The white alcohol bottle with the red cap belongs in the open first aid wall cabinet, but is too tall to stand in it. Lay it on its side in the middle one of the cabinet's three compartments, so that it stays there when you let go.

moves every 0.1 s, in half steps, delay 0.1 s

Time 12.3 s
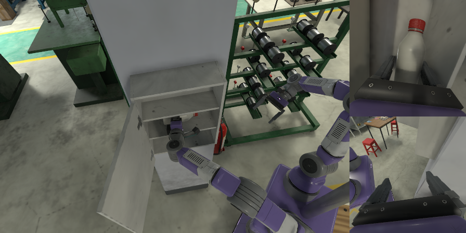C553 R597713407428554456440482578094e663649369 L489691399502525597504597475069e544665293

L501500482
L501500480
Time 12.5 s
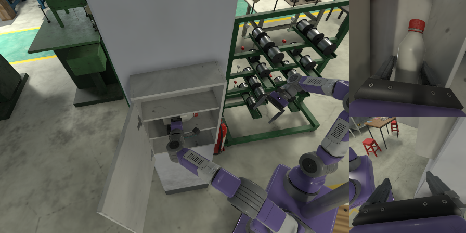C553 R597713407428554456440482578094e663649369 L489691397502525597504597475069e545665292

L501502482
L500500484
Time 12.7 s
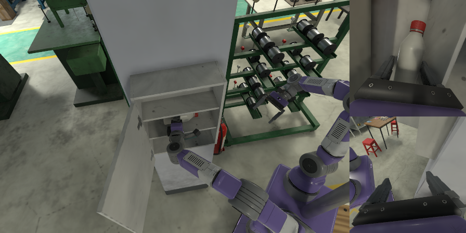C553 R597713407428554456440482578094e663649369 L490691395502525597504597475069e545664291

L502500486
L502500482
